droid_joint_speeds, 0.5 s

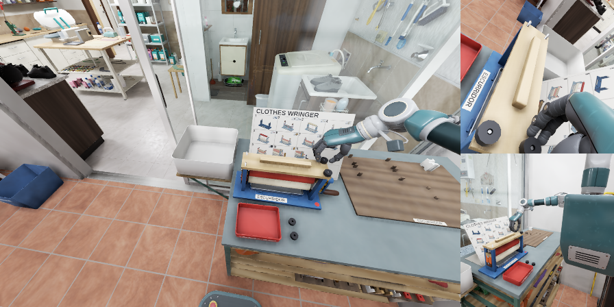R joints 104 59 -114 78 134 -65 -72, 567 -277 201, 1 -1 -100, 22 98 0, 27, tips 14 26 124, 25 68 125, 7 67 124, -10 42 57, -22 41 51. Torso joints 790. Base. Camera 134 6 633, 69 10 -72, 14 -99 0

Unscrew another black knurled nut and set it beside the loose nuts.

[0.48, 0.20, -0.51, 0.68, -1.16, 0.78, 2.25, 0.71, 0.002, -0.002, 0.000, -0.002, 0.000, 0.000, 0.000, 0.002, 0.000, 0.000, -0.001, 0.010, 0.001, -0.002, 0.010, 0.000, 0.000, 0.000, 0.000]
